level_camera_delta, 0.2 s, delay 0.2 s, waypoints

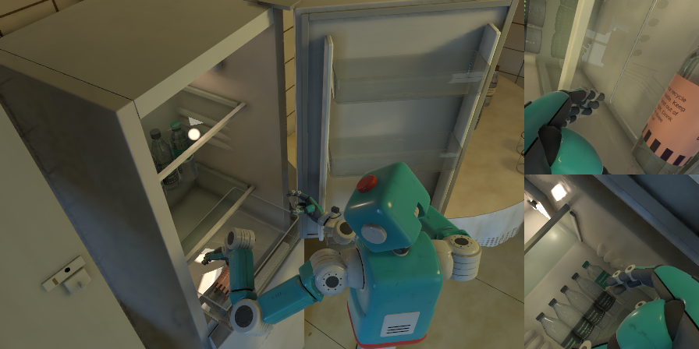R 24 863 790, -94 -32 -9, -9 -1 100, 54, tips 10 -1 82, 16 63 82, 4 63 83, -6 26 44, -14 26 39. L -188 1033 700, -7 96 -27, 83 -9 -55, 63, tips 10 18 75, 14 -80 76, 2 -80 76, -8 -80 74, -19 -77 61. Camera 2143, -5 69 72, 100 7 0

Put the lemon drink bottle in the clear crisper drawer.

R499500500500501498499t500500500i500500500m500500500r500500500l500500499 L503457498501499499499t500501500i500500500m500500500r500501501l500500501
